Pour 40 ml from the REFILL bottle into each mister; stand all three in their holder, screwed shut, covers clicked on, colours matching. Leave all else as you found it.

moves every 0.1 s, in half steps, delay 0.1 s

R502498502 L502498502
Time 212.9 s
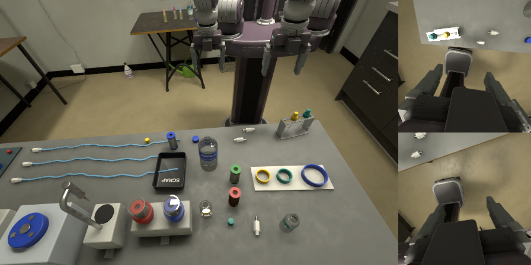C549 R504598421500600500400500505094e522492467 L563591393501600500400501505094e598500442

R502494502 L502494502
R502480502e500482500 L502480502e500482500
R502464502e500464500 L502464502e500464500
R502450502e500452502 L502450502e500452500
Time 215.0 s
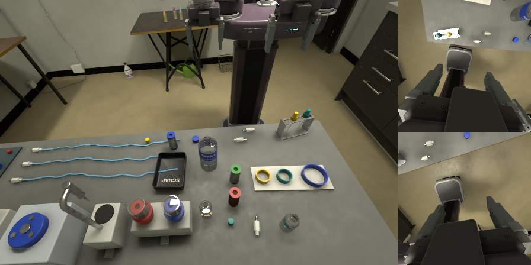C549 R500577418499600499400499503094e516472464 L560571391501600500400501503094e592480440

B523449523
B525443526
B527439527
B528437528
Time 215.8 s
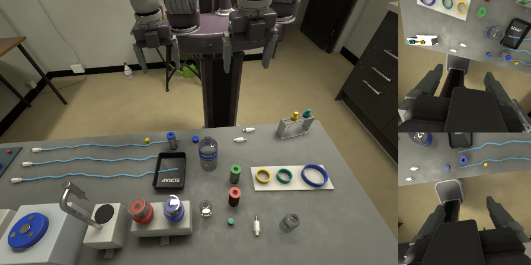C549 R464578386500600500401500488094e475472434 L527571368501600501401501488094e553480423

B522451522
B518458519
B514467515
B510475511
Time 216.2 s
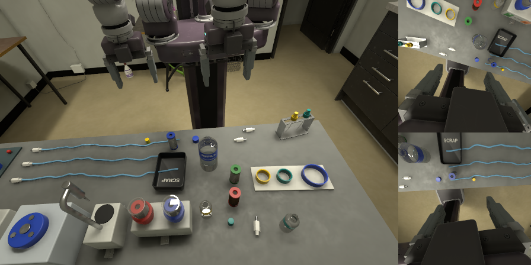C549 R448578369500600500402500481094e455472417 L513571355501600501402501481094e534479411

B506486506
hold
hold
hold
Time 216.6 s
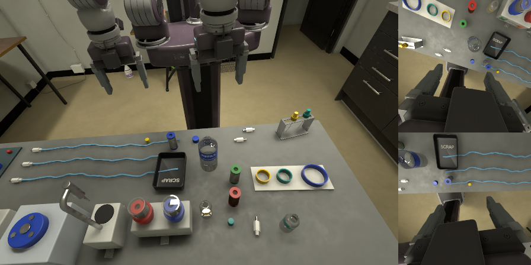C549 R445578365500600500402500480094e452472415 L510571352501600501402501480094e531479410

hold
hold
hold
hold
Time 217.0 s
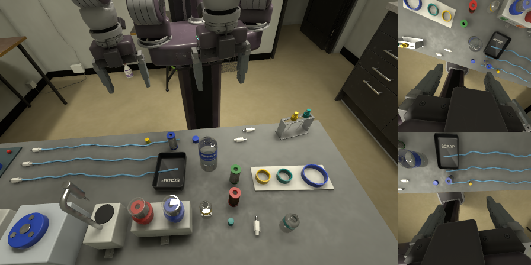C549 R446578365500600500402500480094e452472414 L510571353501600501402501480094e531480409

hold
hold
L502500502
L507510486496500500500
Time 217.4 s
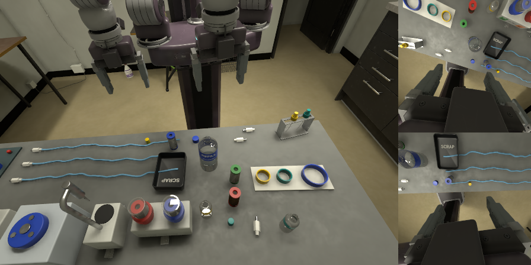C549 R446578365500600500402500480094e452472414 L510571353501600501402501480094e531480409

L522528457488502499500
L542552422478504497500
L560576391468506496500
L579592370460508496500
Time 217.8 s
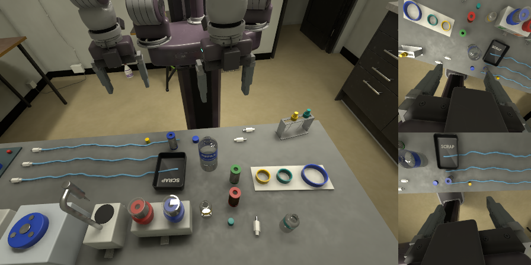C549 R446578365500600499402500480094e452472414 L516579341502600490402500482094e532486401

L597606363454512494500
L607612366452518493500
L608612382450522495500
L605610404450524497500
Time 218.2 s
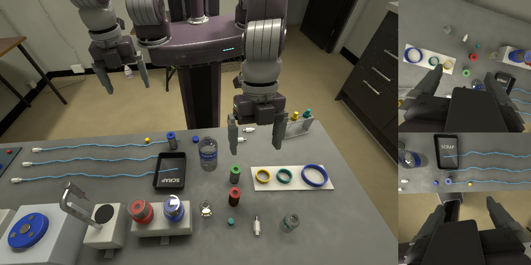C549 R446578365500600499402500480094e452472414 L535602313502592461400499492094e541504385

L595598433452522497500
L582588456456522498500
L565570474462520502500
L546556492470516504500
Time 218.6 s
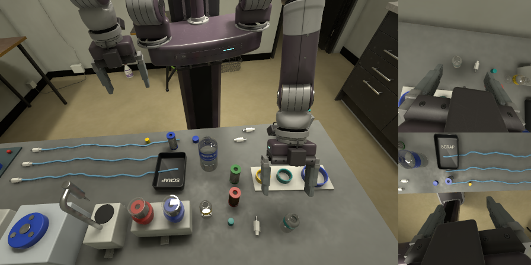C549 R446578365500600499402500480094e452472414 L552622300494576436400500509094e554523377

L530536500478512503500
L516520503486506501500
hold
hold
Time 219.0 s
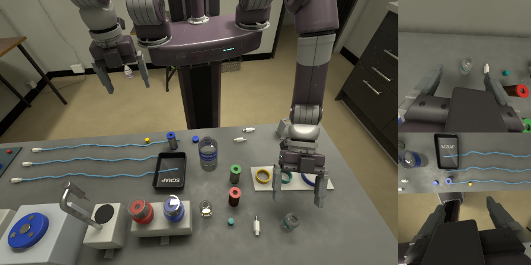C549 R446577365500600500402500480094e452472414 L558629299488568427401500516094e559530376

hold
hold
hold
L500496504
hold
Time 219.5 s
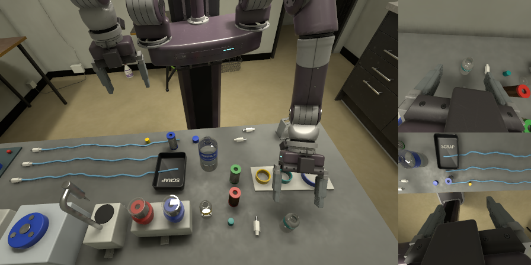C549 R446578365500600500402500480094e452472414 L558629299488567427401500516094e559530376

hold
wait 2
R500504496498500500500
R501516484494498502500
R502534468488496505500
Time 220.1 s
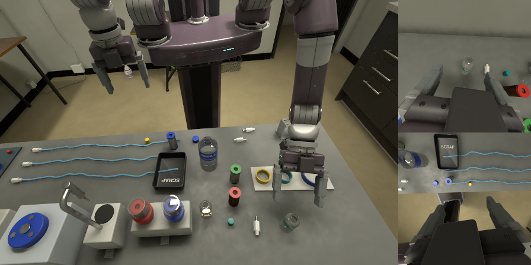C549 R446578365500600499402500480094e452472414 L558629300488567427401500516094e559530376

R507550452480494507500
R517564441474490507500
R530574432468488504500
R548580431464484498500
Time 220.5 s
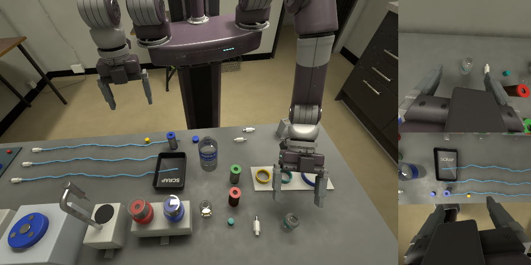C549 R447588355496599487403493476094e452476404 L558629300488567427401500516094e559530376

R571584436459480490500
R586578451457474484500
R597570471457466480500
R602558491459464476500
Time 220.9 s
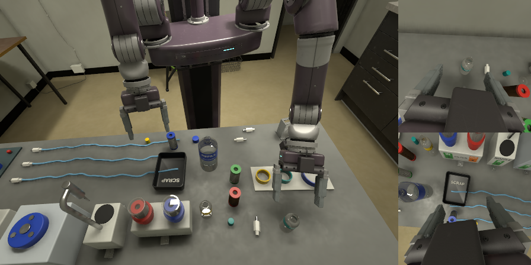C549 R460605341504592462407490465094e456489391 L558629299489567427401500516094e559530376

R603544510460464472500
R598530527466468470500
R588518537470472470500
R572510540476476471500
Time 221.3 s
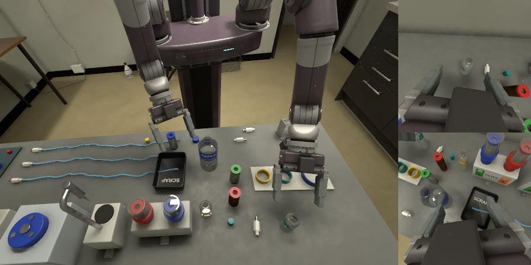C549 R481616342531577444416493446094e462503382 L558629299488567427401500516094e559530376

R556502539483482475500
R540498532487488481500
R523496521491492488500e500522508 Le500502498
hold
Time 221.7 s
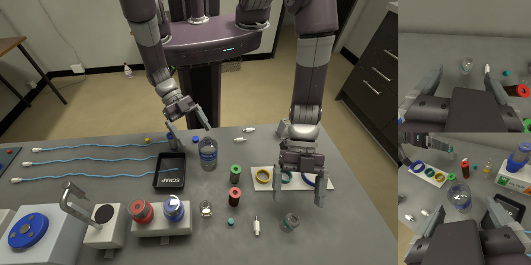C549 R493617349550562440423499436094e465513381 L558629300488567427401500516094e559530376

hold
hold
hold
hold
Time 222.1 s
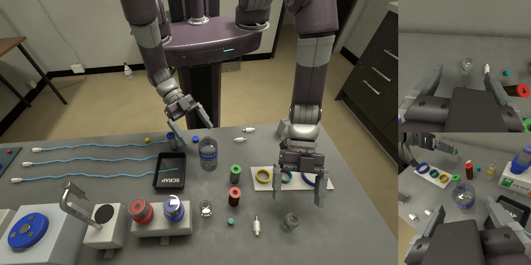C549 R494617350552560440425500434094e464514382 L558629300488567427401500516094e559530376

hold
R500498504
hold
R500498504
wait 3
R500508502500500498494 L496508498500500500460
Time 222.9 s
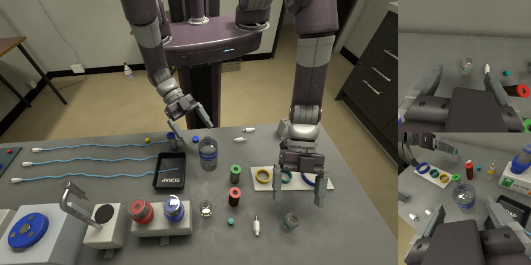C549 R495617350552560440425500434094e464514382 L558629300488567427401500516094e559530376

R502520500498500496500 L489518491500500500460
R504540498496500496500 L485534479500500500473
R506552496496500496500 L484542469
R506550498496500496500 L488544463
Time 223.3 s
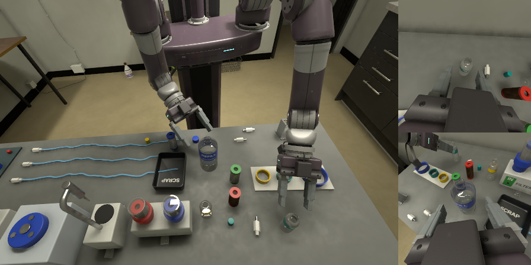C549 R495622349553558439425500434088e465520380 L556633297488567427401500516050e558534375

R506540498496500496500 L490536464
R508526494 L495522474
R513520487498500500496 L497512486
R521522477500502500500
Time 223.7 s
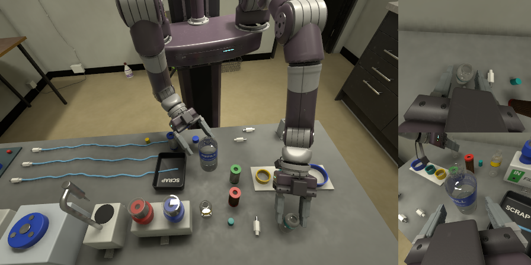C549 R497631348555556438425500434088e466531377 L554641290488567427401500516050e556545373

R528528468
R528528468500500500500
R525524473
R515516483
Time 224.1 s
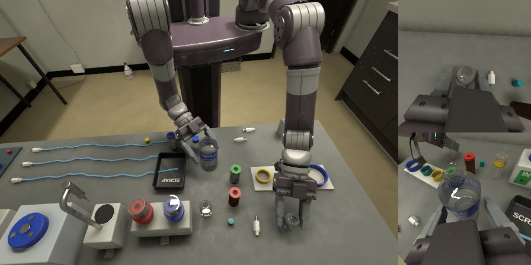C549 R503637341555555437424501435084e471537375 L554642289489567427401500515050e556547373

R509508489
hold
hold
hold
